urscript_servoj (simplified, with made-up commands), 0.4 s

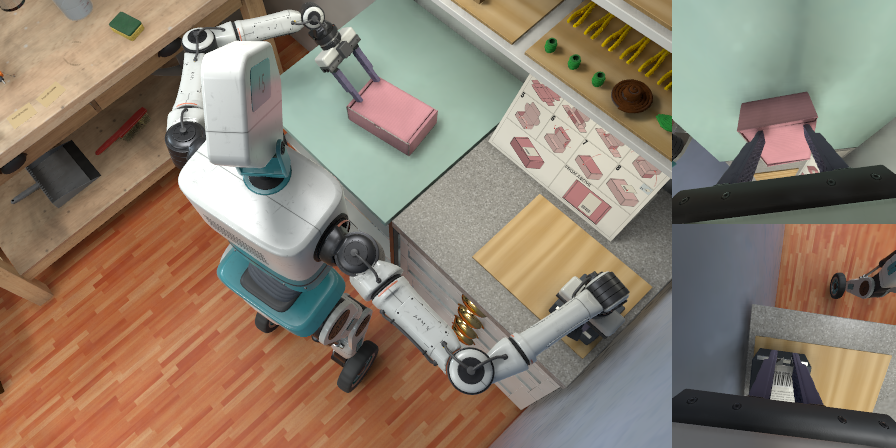R joints 104 107 -96 84 -95 98 -10, 247 -676 112, 0 0 -100, 22 98 0, 25. L joints 80 41 -87 77 -62 64 -67, 543 105 82, 0 -63 -77, 100 -4 4, 70. Torso joints 397. Base. Camera -258 -545 1530, 26 30 -92, 58 -81 -10
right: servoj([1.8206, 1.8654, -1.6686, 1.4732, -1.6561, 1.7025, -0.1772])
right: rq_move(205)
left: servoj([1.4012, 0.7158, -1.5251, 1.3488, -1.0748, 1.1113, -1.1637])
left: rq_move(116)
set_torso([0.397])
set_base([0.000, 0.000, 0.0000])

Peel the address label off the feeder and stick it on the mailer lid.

right: servoj([1.8200, 1.8181, -1.5947, 1.4320, -1.6631, 1.7805, -0.1776])
right: rq_move(219)
left: servoj([1.3857, 0.6979, -1.5417, 1.3295, -1.0880, 1.1078, -1.1633])
set_torso([0.396])
set_base([0.000, 0.000, 0.0001])
